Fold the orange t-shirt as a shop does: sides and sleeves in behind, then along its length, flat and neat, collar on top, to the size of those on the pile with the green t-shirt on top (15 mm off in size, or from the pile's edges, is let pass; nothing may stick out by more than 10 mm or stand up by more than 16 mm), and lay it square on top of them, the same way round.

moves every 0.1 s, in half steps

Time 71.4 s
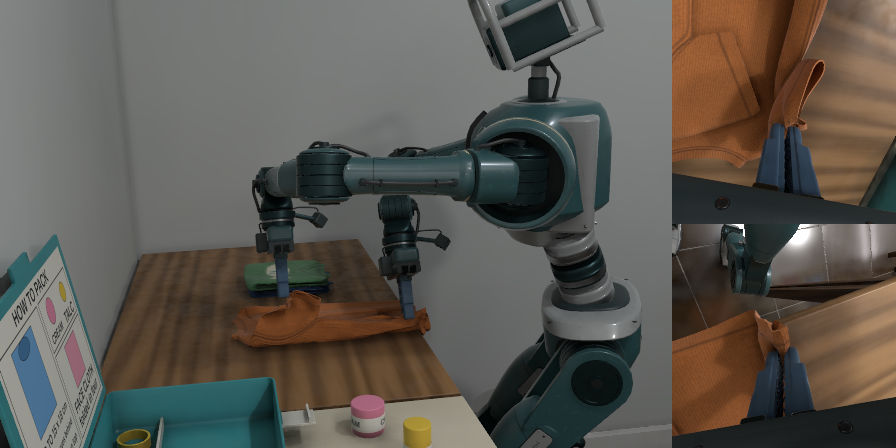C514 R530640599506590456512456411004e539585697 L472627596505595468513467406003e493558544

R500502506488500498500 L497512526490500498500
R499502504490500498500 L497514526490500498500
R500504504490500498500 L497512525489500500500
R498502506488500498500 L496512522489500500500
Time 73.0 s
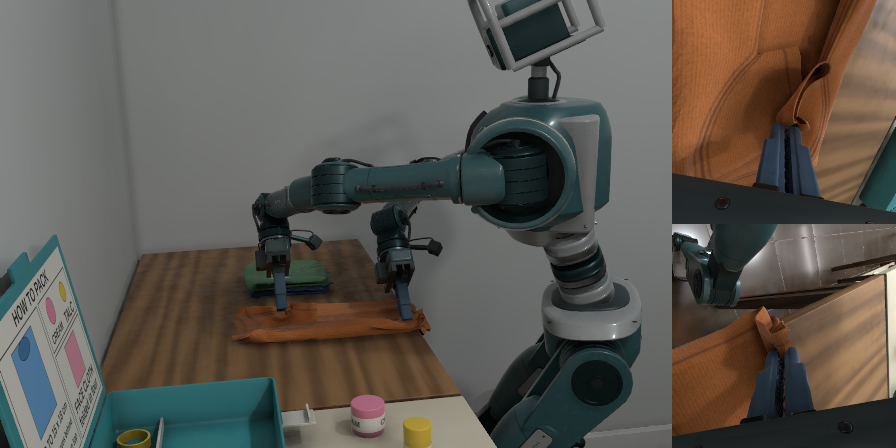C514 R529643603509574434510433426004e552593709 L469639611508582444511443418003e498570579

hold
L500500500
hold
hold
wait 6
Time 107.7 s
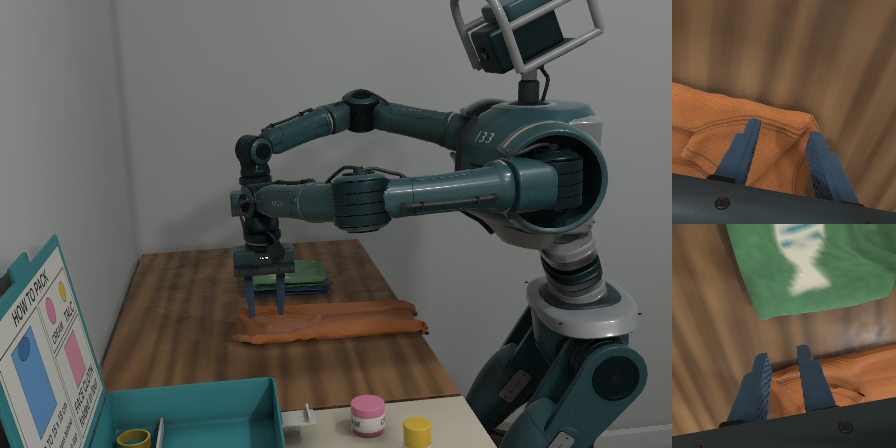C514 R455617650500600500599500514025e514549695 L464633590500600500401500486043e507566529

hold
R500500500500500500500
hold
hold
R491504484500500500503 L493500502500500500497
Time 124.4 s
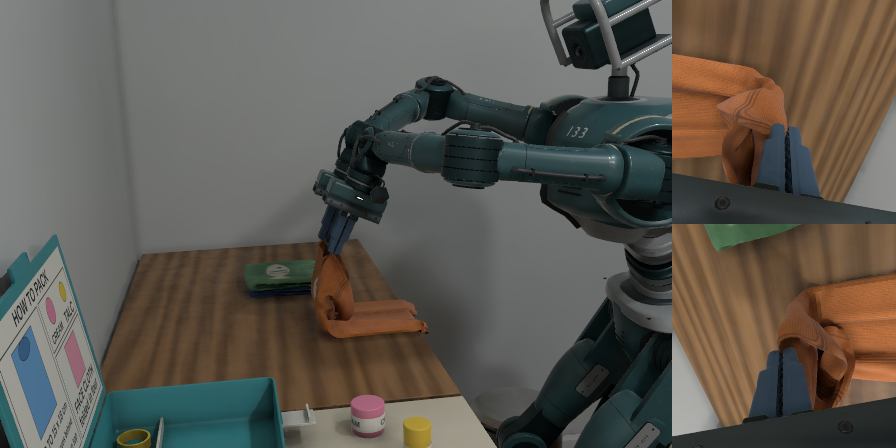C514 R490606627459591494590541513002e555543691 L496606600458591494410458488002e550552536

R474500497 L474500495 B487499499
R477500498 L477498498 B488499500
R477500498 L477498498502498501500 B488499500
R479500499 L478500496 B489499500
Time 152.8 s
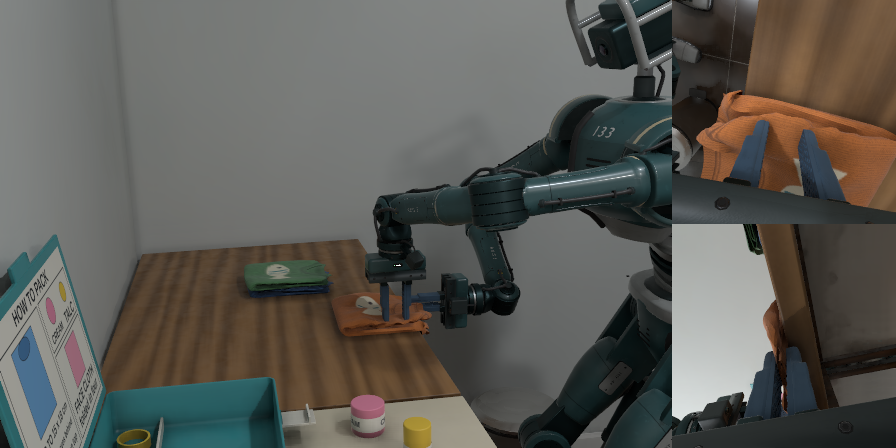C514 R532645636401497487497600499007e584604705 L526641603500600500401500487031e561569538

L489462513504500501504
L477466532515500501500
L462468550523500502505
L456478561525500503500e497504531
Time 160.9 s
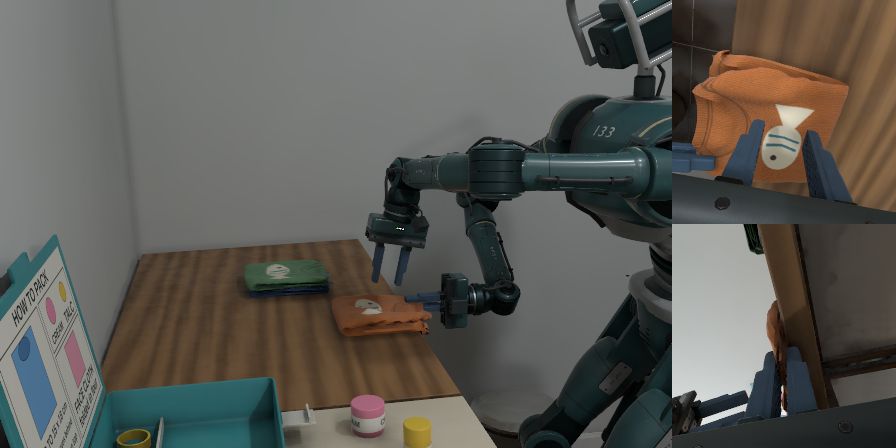C514 R532645636401497486497600499007e584604705 L522626609479598498403479487036e560558541

hold
hold
L504500500500506506503
L511500498499510515506e502486488
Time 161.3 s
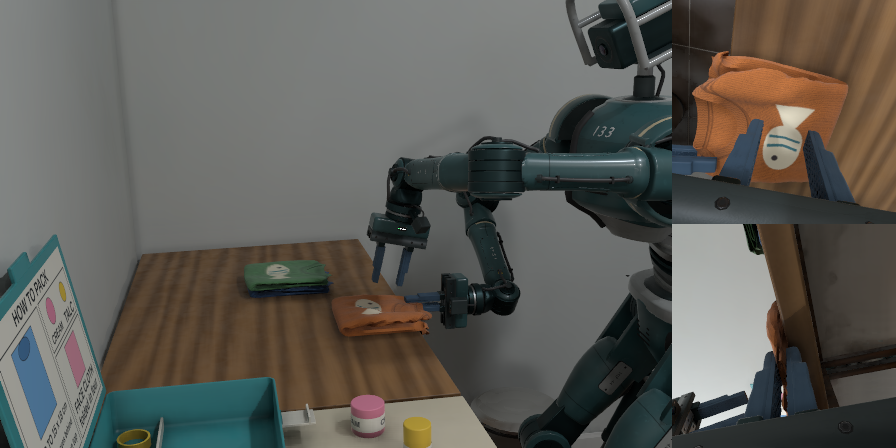C514 R532645636401497487497600499007e584604705 L522626609476597498403476489042e560558541

L514500497499512519500e503482486
L516500497499512519503
L516500497499512519500
L516500497499512519504
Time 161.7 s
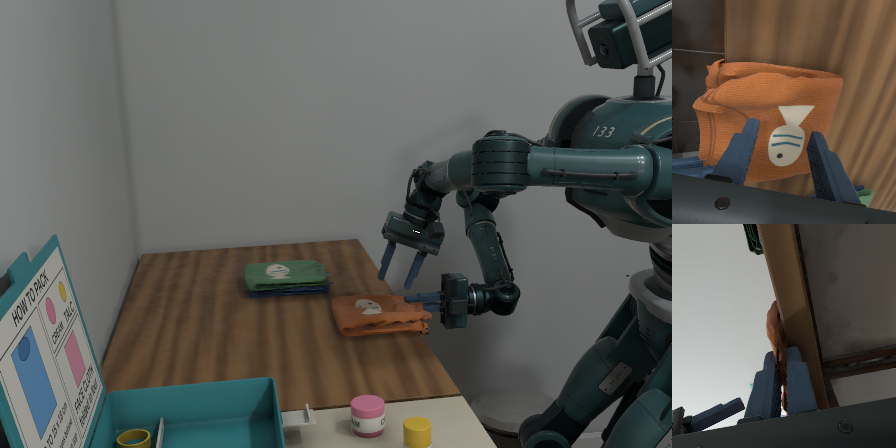C514 R532645636401497486497600499007e584604705 L526626609462592500408462498049e561555537

L516500497499512519500
L516502497499512521504
L518502498500510523500
L520502497502510524504
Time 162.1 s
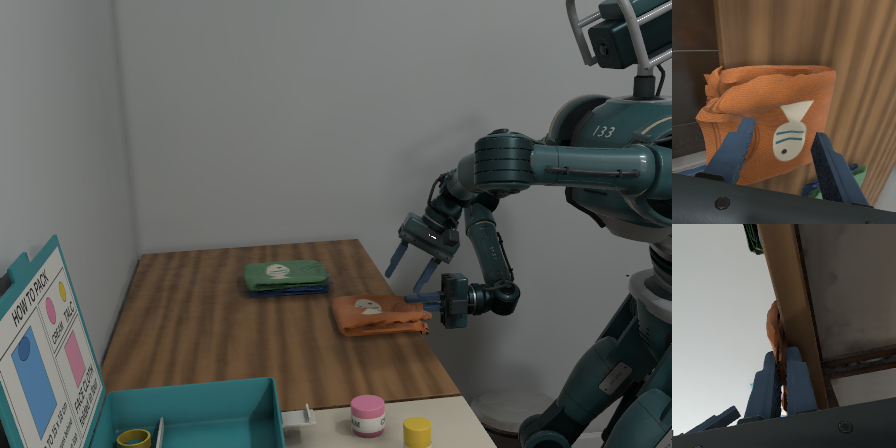C514 R532645636401497487497600499007e584604705 L530626608447585504415447506057e562554535

L520502497501510526500
L523502496500510528504
L525502496502508529500
L525504496504506529505
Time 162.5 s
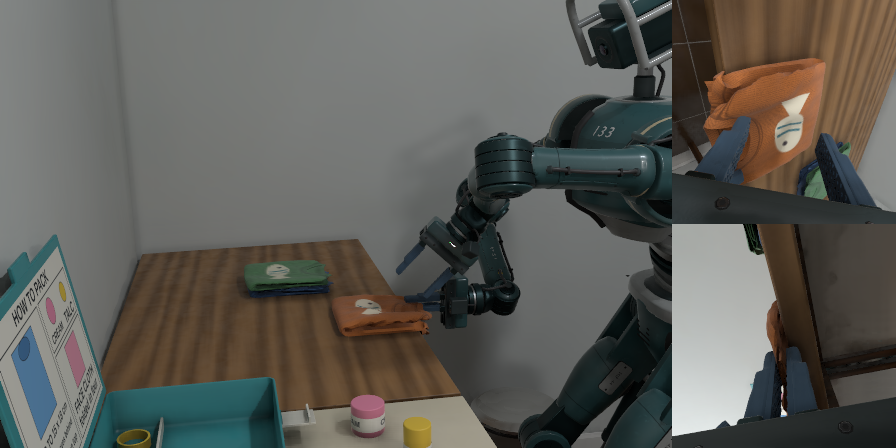C514 R532645636401497487497600499007e584604705 L535626607431572509429431510065e562555534

L529508498506506530500
L533510497505506532504e495526519
L537514499507506533500e494532528
L538518501508506535505
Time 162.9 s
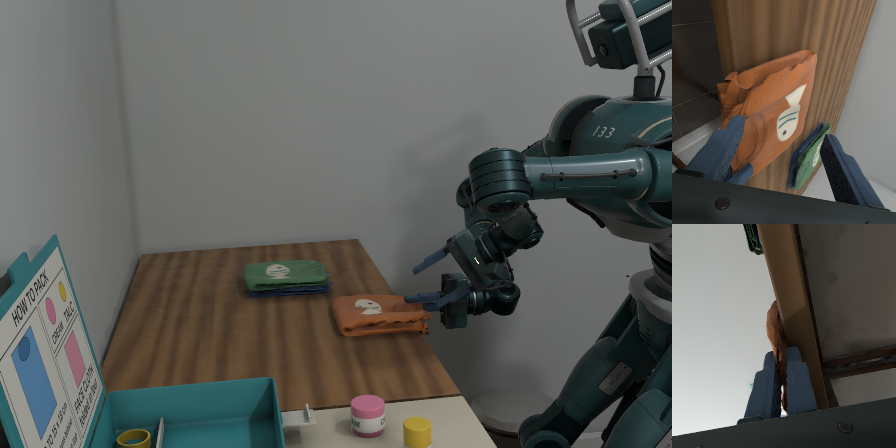C514 R532645636401497487497600499007e584604705 L542629607417553516448415509074e561561537

L536520501506506534500
L535524502507506533504
L528524504505504532500e503568531
L522526504506504530500e511578521
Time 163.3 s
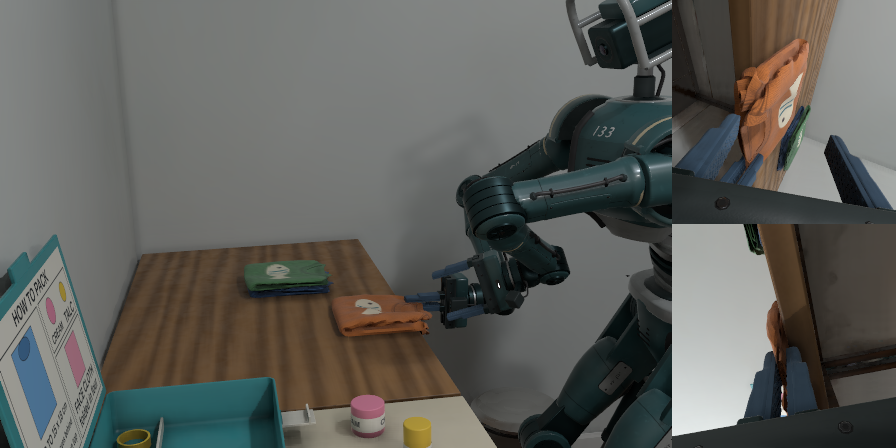C514 R532645636401497487497600499007e584604705 L549633608407531522470405506079e560574545

L515528506504500529500e514578514
L506530507503498527504e519576511
L504534508502492524500e525578513
L502538507502486524500e532582518
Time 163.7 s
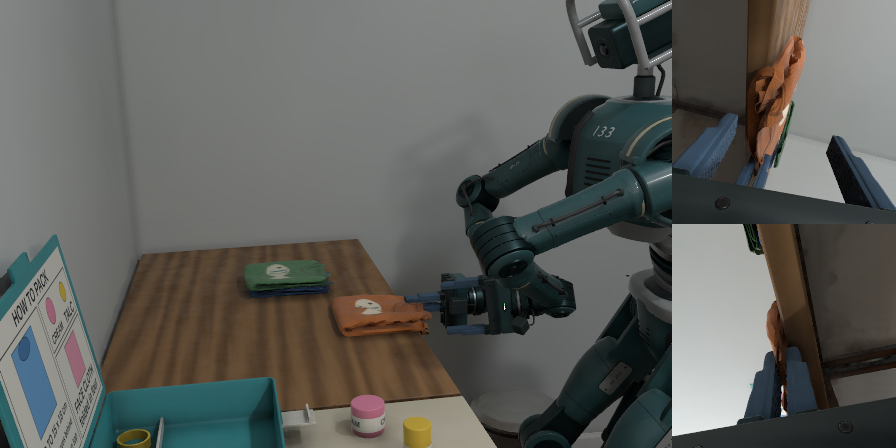C514 R532645636401497487497600499007e584604705 L551640609402511518489401503083e565591548

L502536507503482520500e539582516
L500532504505480517500e546582502
L500524500503480510500e543572493
L498518495500482504500e538556490
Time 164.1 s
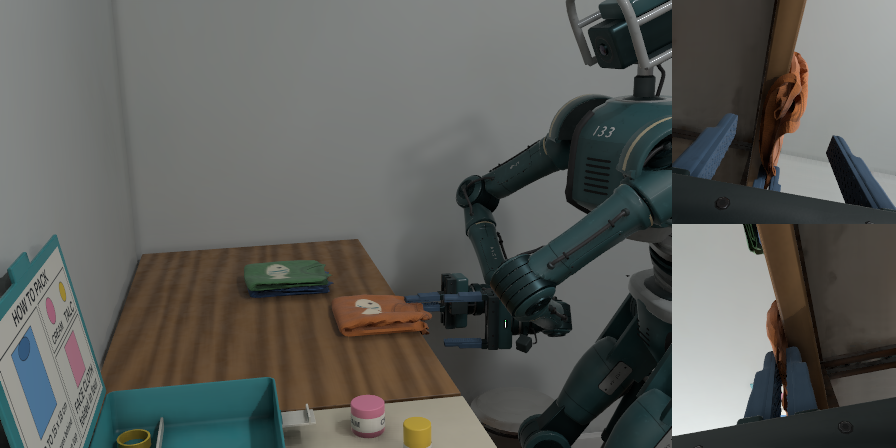C514 R532645636401497486497600499007e584604705 L551647610400500504500400500083e574608550

L487510495499482502500e531538492
L475506497500482500500e525528496
L467504496500482500500e522524499
L466502494500482500500e518522503
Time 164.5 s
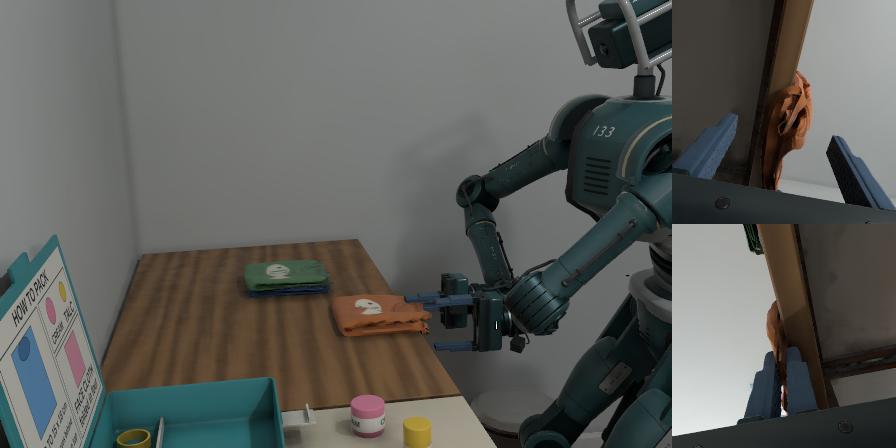C514 R532645636401497487497600499007e584604705 L545648609401500490500400500083e580615549

L478502496e510512502
hold
L500500500500500500500
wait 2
L496498500
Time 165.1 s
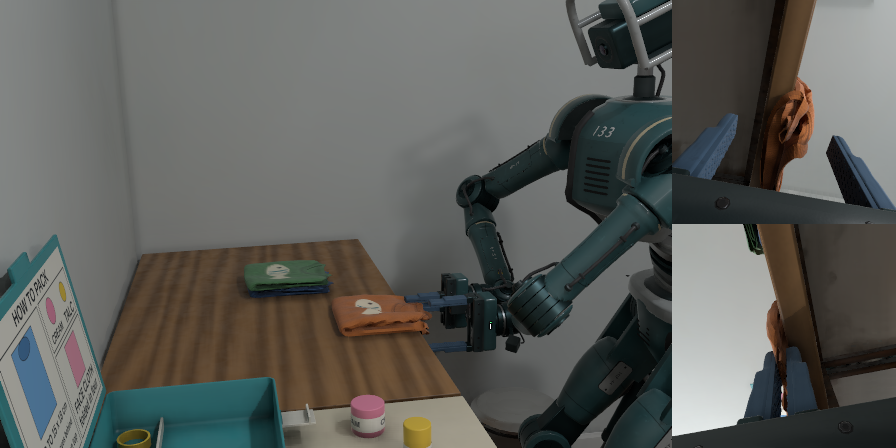C514 R532645636401497487497600499007e584604705 L543648609401500487500400500083e581617549

L492498499e505506491
L491498497e509510488
L492498497e508508490
L492498499e507506492
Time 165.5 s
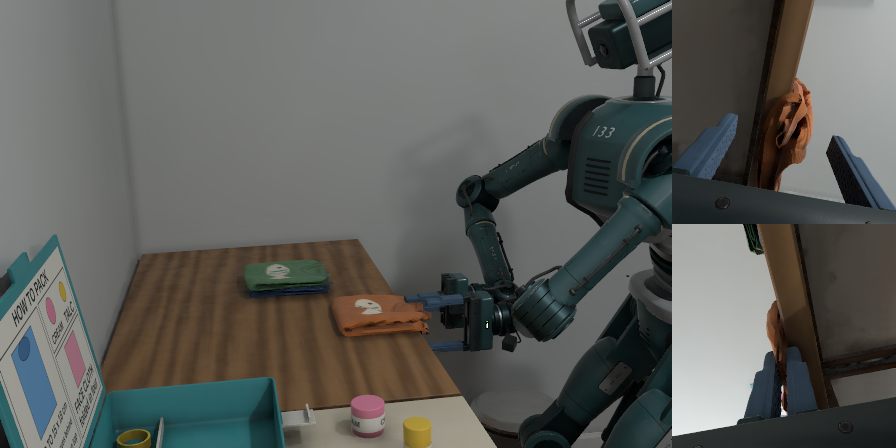C514 R532645636401497487497600499007e584604705 L541647608401500487500400500083e582618547

L490498498e507504492
L488498498e505504493
L488500498e504504495
L488502498500500500497e504504495
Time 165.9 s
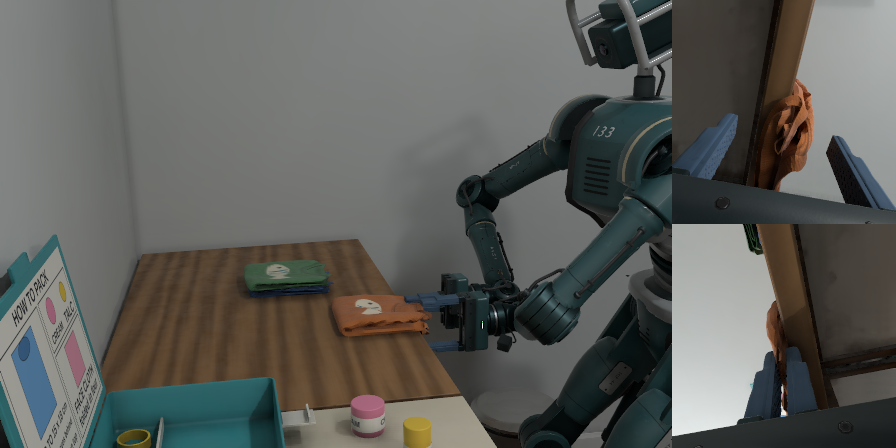C514 R532645636401497487497600499007e584604705 L539647608401500487500400500083e583619546

L490498498e504504495
L492498499500500500489e507506494
L494496500e507506494
L496492499e507504494
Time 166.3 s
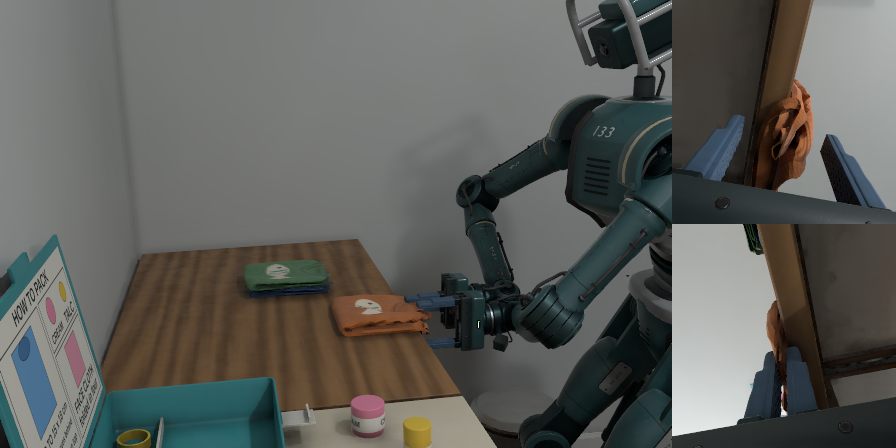C514 R532645636401497487497600499007e584604705 L537647607401500487500400500071e585620545

L500488500500500500492e505504493
L504488501e507506494
L506490502500500500495e508506495
L506492500e508506495
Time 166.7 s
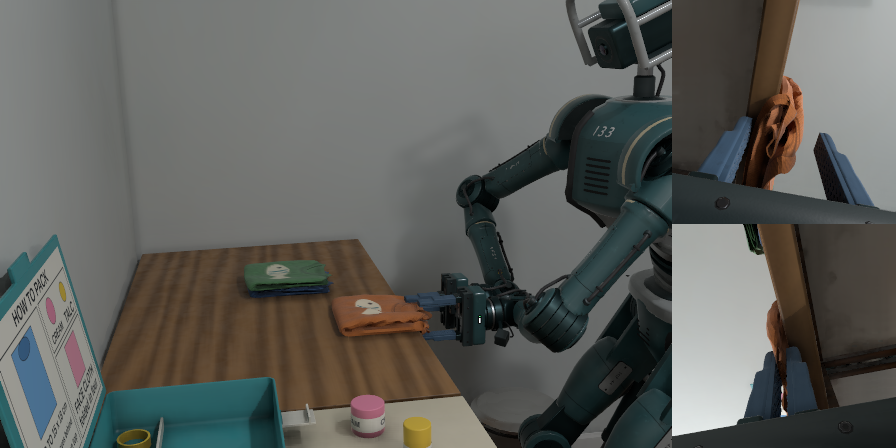C514 R532645636401497487497600499007e584604705 L538644608401500486500400500058e586621543

L508492501500500500495e510508495
L508492501e512510496
L506492502500500500497e512510496
L506494502e510508495
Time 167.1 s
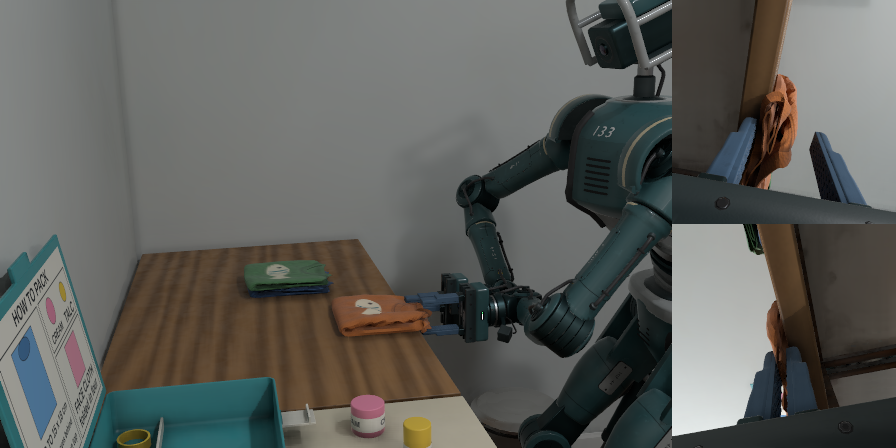C514 R532645636401497487497600499007e584604705 L539643608401500486500400500050e588623543

L506492500e510508495
Le508506496
L500498500
hold
hold
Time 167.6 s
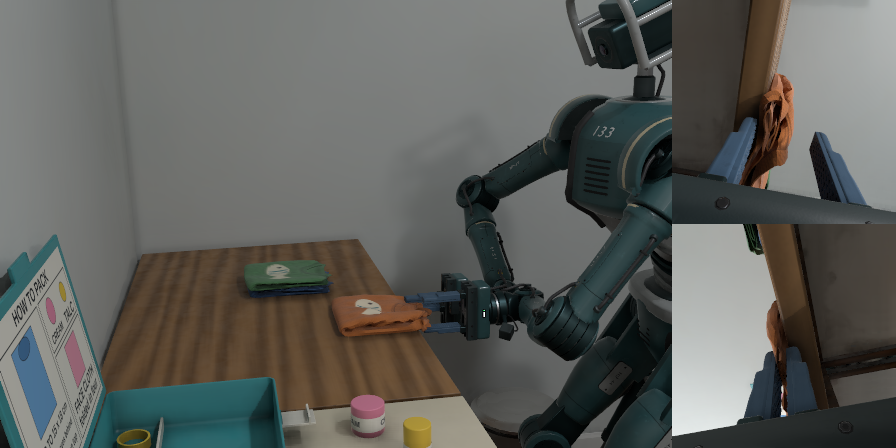C514 R532645636401497487497600499007e584604705 L540642608401500486500400500050e590624542

L496500499
L492500499500500500495e508504496
L490500498e508506496
L492502499500500500491
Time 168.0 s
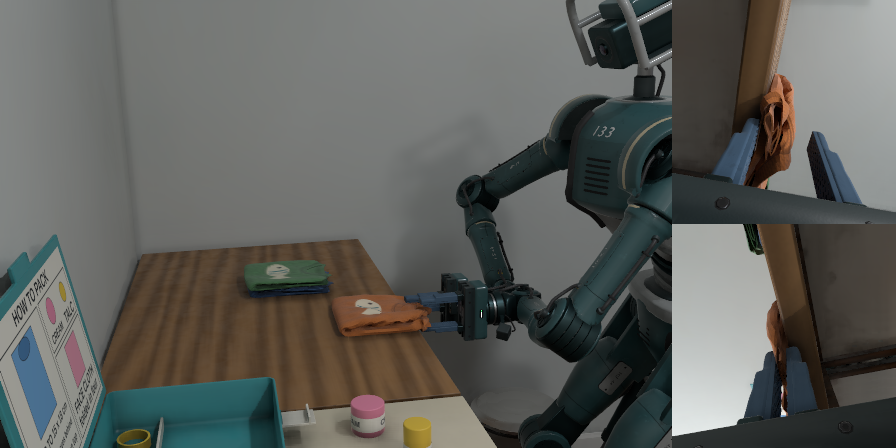C514 R532645636401497486497600499007e584604705 L538642608401500486500400500041e591625542

L492504499
L494506498500500500493
L498508499
L500508500500500500493
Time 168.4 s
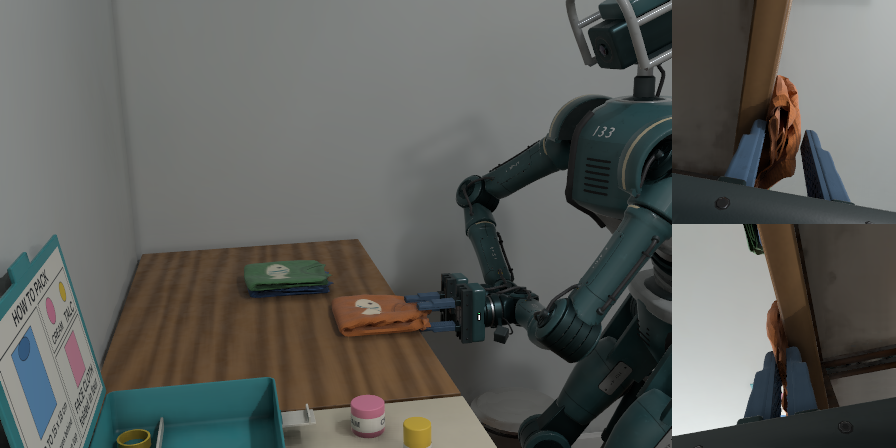C514 R532645636401497487497600499007e584604705 L537643608401500486500400500029e591625542

L500508500
L500508500500500500492
L500508500
L500508500500500500494
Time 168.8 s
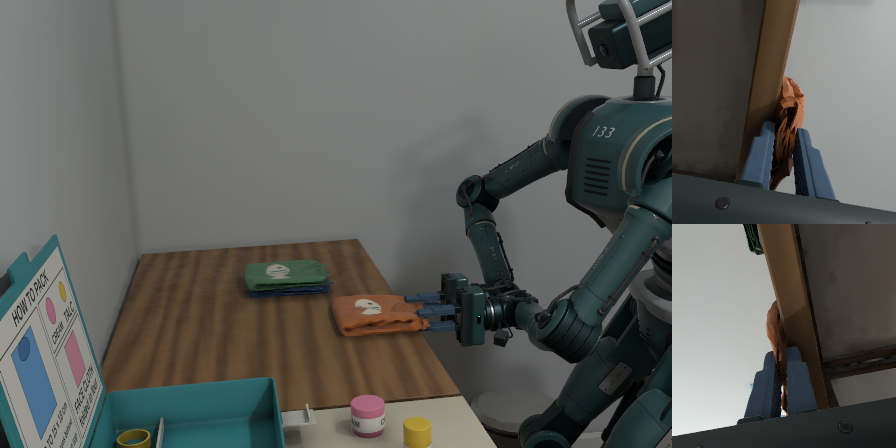C514 R532645636401497487497600499007e584604705 L537645608401500486500400500014e591626542

L500508500
L500506500500500500496
L500506500
L502506501
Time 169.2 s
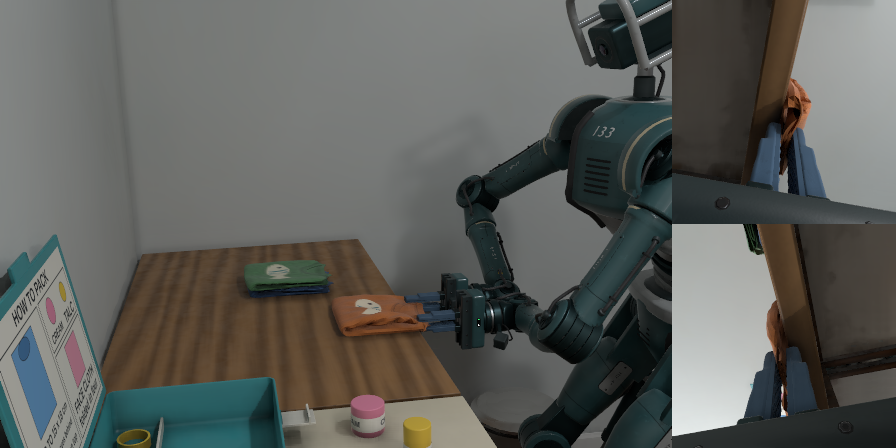C514 R532645636401497487497600499007e584604705 L537646608401500486500400500008e592626542

hold
hold
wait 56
R500496500501500496497 L498496499501500498497
R498492499502500490500 L498492499
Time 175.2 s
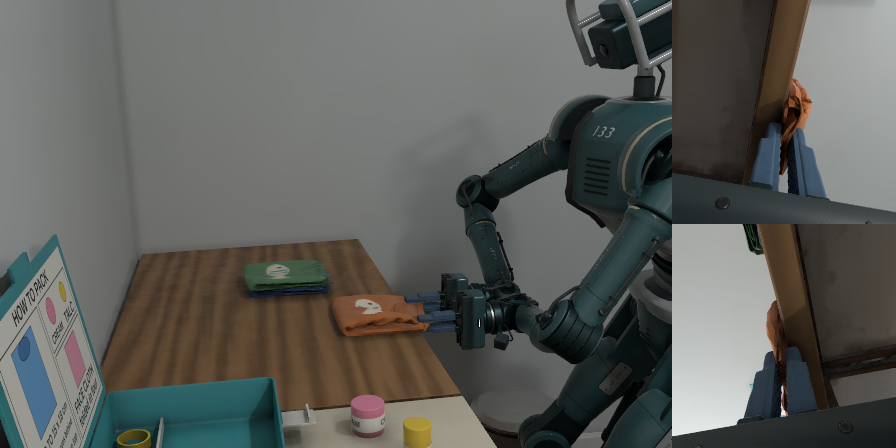C514 R532645636401498487498600500006e584604705 L537646608401500486500400500007e592626542

R498488499500500487500 L498490499500500496500
R497488501502500490500 L498488499500500494500
R497486501502500490500 L498486499501500492497
R498484499502500490500 L498484499501500492500
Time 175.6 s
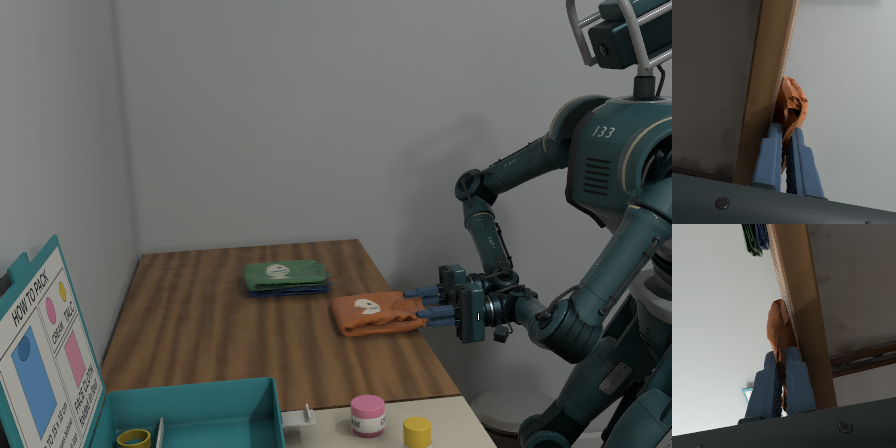C514 R531642636401506487506600501006e584600708 L537643607401505486495400500006e591625541

R498484499502500490500 L497484501501500492500
R498486499501500492500 L497484501500500494500
R498486499 L498486499502500494500
R498490499501500498500 L498488499502500494500
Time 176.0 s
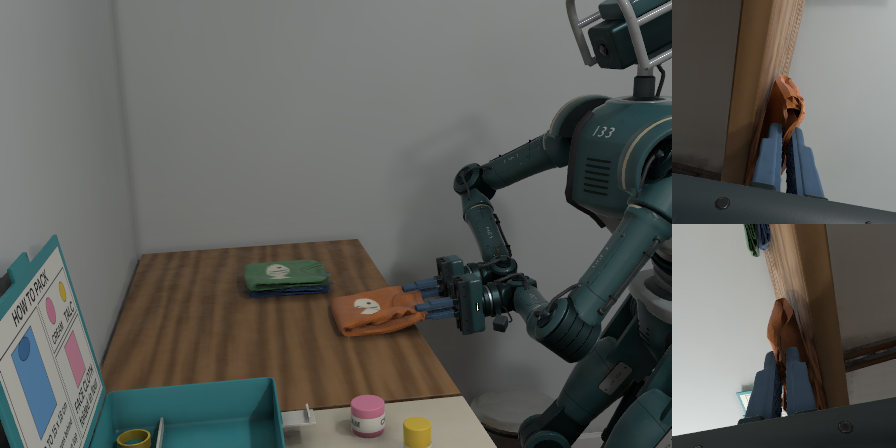C514 R531639636402512487511599501006e583597710 L536640608401510487490401499006e590625540

R497494501
hold
hold
hold
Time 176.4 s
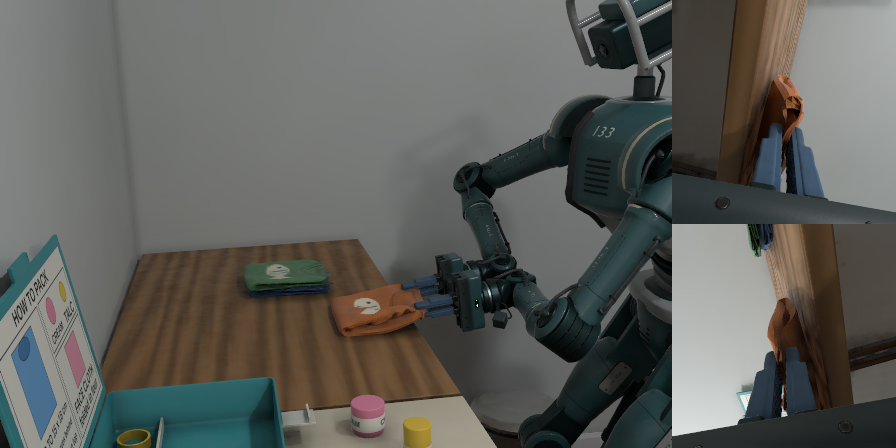C514 R531638636402512487512599502006e583597710 L536639607402512487489401498006e590624540

R500494500500500494500 L500494500501500492500
R500488500501500485500 L500488500501500485500
R498484499502500484500 L498484499502500484500
R498484499502500484500 L498484499502500484500
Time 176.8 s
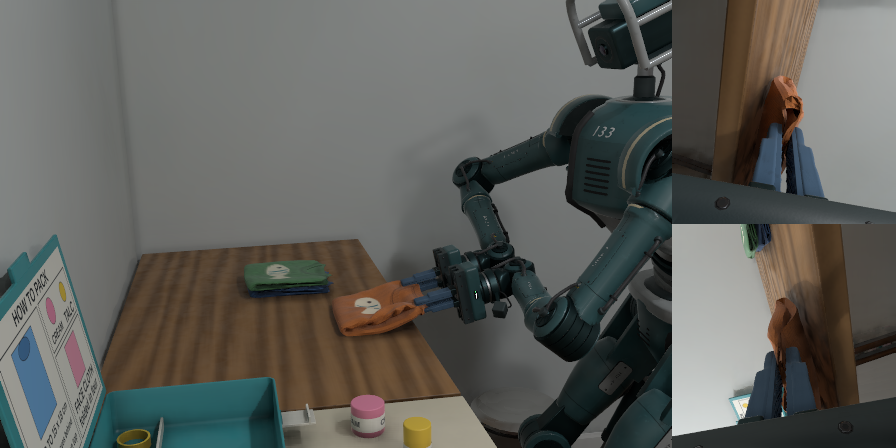C514 R531636636403521487521598503006e583594711 L536637607403521487479402497006e589624539

R498482499503500482500e493470508 L496482499502500484500e488488498
R498480499503500482500e490466509 L496480500503500482500
R496478499503500480500 L496476500503500480500
R494478500504500478500 L496476500504500478500
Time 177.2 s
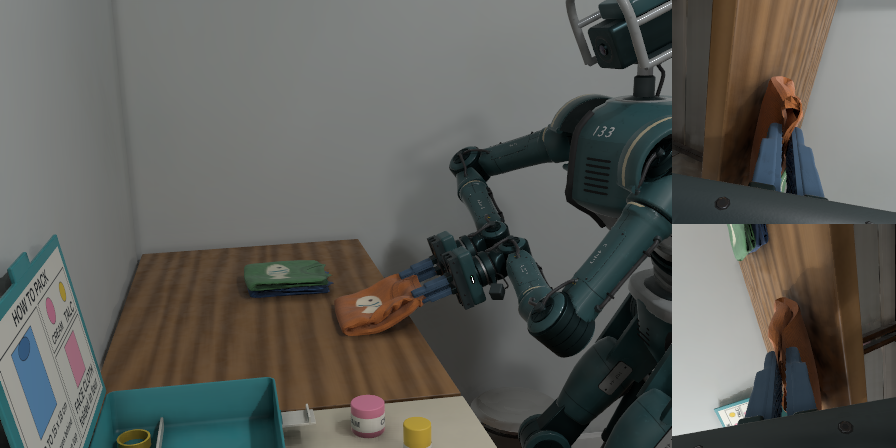C514 R530631636407535488535594505006e581588713 L535632607407535488465406496006e587622539

R492472499504500478500 L494472500504500478500
R492472499504500478500 L492470499502500477500
R488468498503500475500 L488468498503500475500
R484466498503500474500 L484468498503500474500
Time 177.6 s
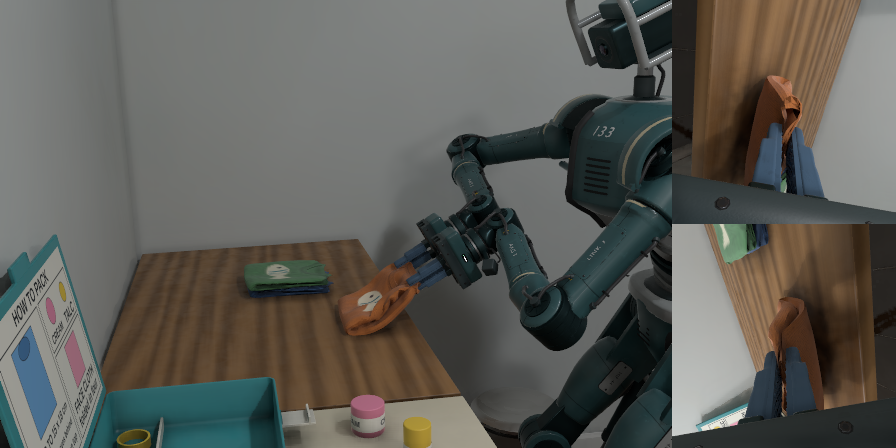C514 R527625635415551489550586507006e579580714 L533626607415551489449414493006e584619541

R480466497503498474500 L479466499503500474500
R477466498503500475500 L479464499505498476500
R477466498504500478500 L478464496504500478500
R478468496503500480500e487458489 L476466495503500480500
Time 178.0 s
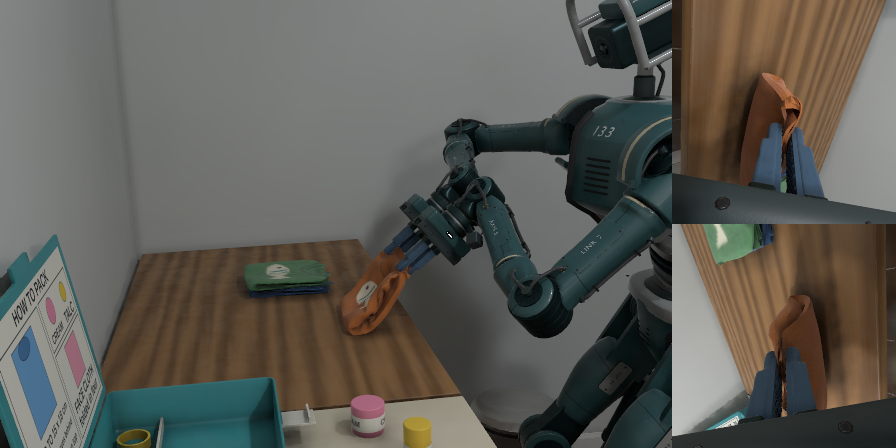C514 R523617635425565490565576509006e577570714 L528618606425566490435424491006e580615544

R474468497503500482500e488460487 L474468497503500482500
R471468498502500484500e489464490 L473468498502500484500
R474472497501500485500 L474470497500500487500
R474474495502500490500 L474474497502500490500
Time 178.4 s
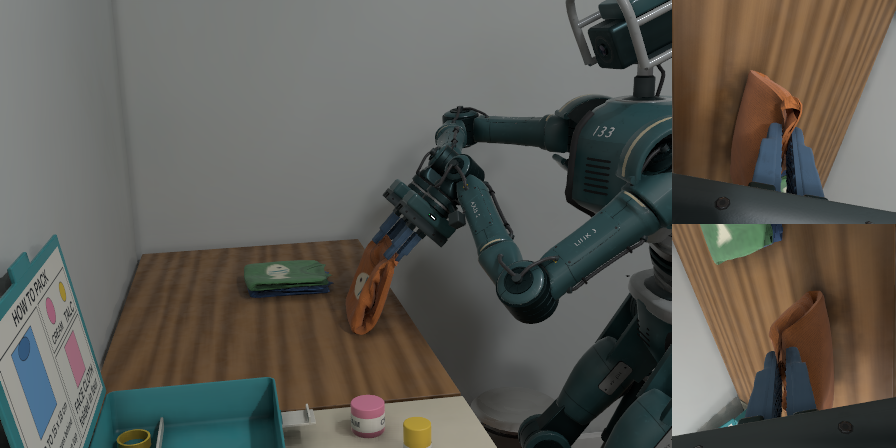C514 R517611634433573491573568510006e575563711 L522612606433573491427432490006e575610548

R475472497501500492500 L475472497503500492500
R477476498500500494500 L478474496500500494500
R477476498501500496500 L480476497
R480480497501500496500 L482478497501500498500
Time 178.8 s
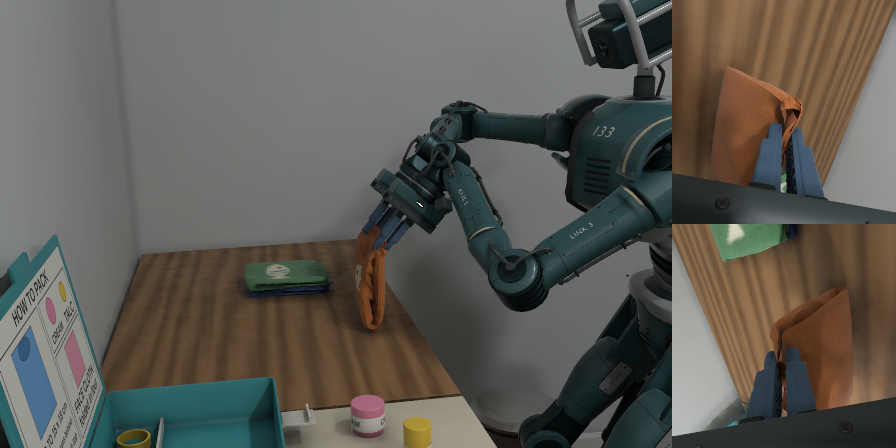C514 R512605633436576491576565510006e573559709 L517606605436576491425435490006e572606550

R488486498 L488486498
hold
hold
hold
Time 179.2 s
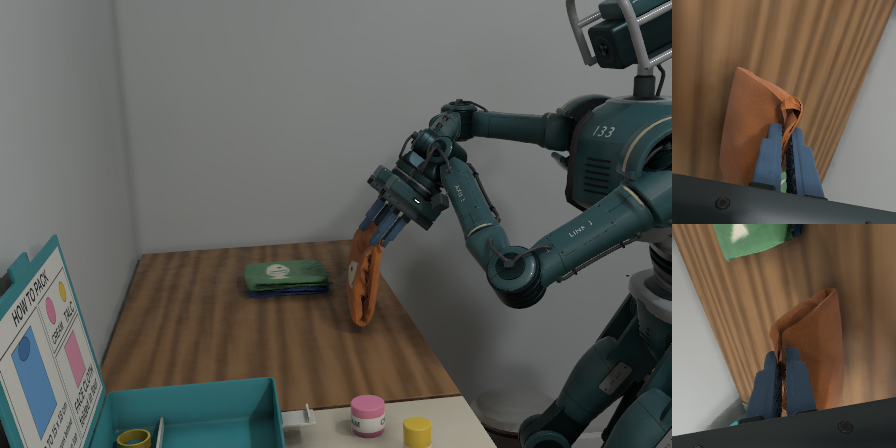C514 R511604633436577491576564510006e573558708 L516605605436576492424435490006e571605550

hold
hold
L500498500
R500490500e500488500 L500490500e498486499
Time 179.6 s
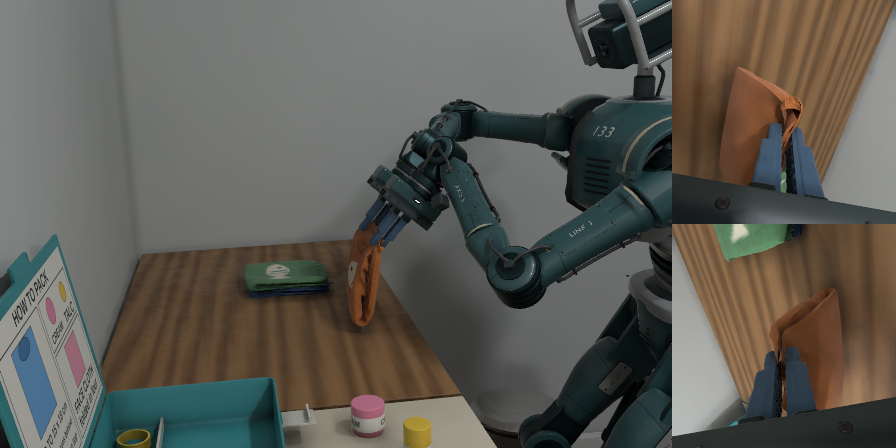C514 R511604633436577491576564510006e573558708 L516605605436576492424435490006e571605550

R500472500e500470500 L500472500e498468499
R500456500e500456500 L500458500e499456502
R502450501e500452500 L502450501501500498500e499452504
R500448500e500452500 L502448501e497452503
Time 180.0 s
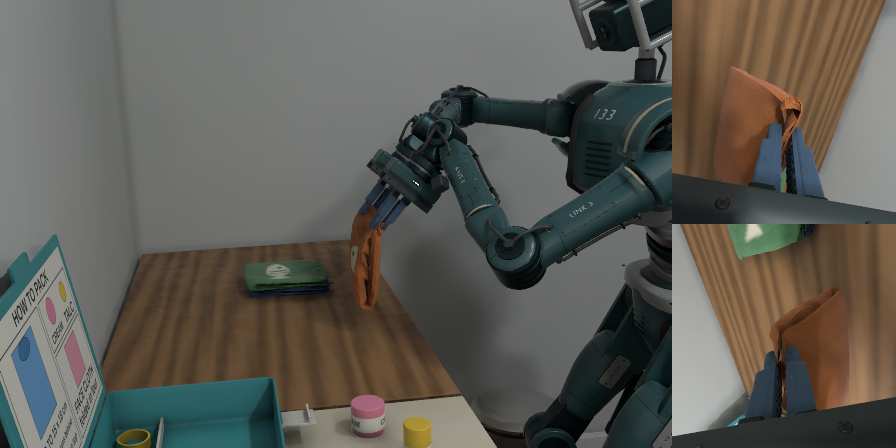C514 R511594633436577491576564510006e573550708 L516595605436577492424436490006e571596550

R500452500e500456500 L500452500e497454503
R500464500e500462500 L500464500e500462500
R500482500e500474500 L500482500e505474498
hold
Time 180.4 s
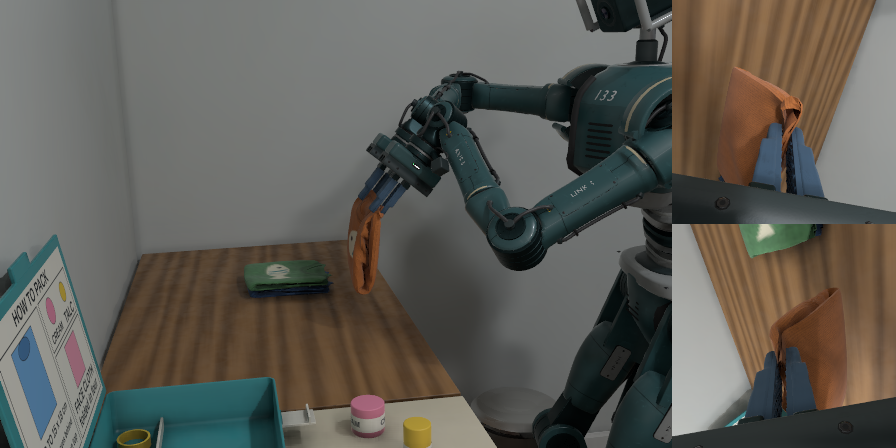C514 R511588633436577491576564510006e573542708 L516589605436577492424436490006e571588550

hold
hold
hold
hold
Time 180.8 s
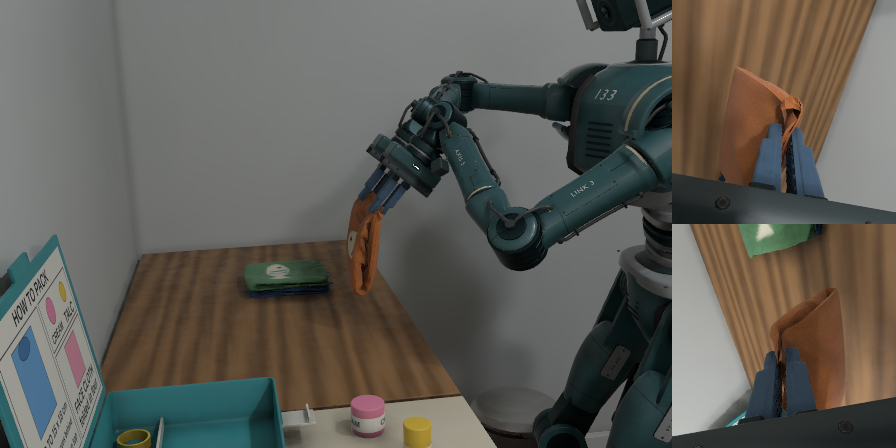C514 R511588633436577491576564510006e573542708 L516589605436577492424436490006e571588550

hold
hold
hold
hold
